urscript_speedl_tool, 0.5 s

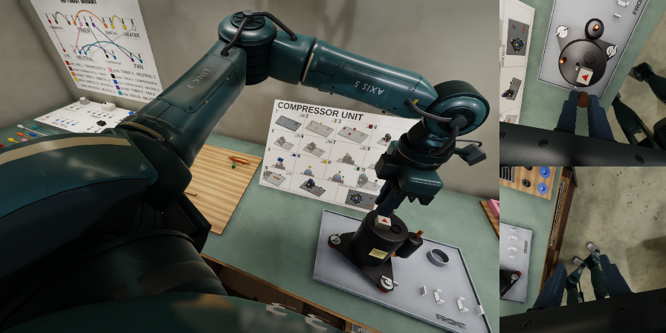R 470 276 -105, 0 100 -1, 12 -1 -99, 48. L 271 336 264, -1 100 0, -26 -1 -97, 16. Base. Head 48 41. Camera 554, 0 66 75, 100 0 0

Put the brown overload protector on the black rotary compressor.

speedl(in_tool([0.000, 0.000, 0.000, 0.00, 0.00, 0.00]), a=5) # right
rq_move(145) # right
speedl(in_tool([0.081, 0.002, 0.027, 0.00, 0.00, 0.17]), a=5) # left
rq_move(255) # left
set_base([0.000, 0.000, 0.000])
set_head([0.00, 0.00])
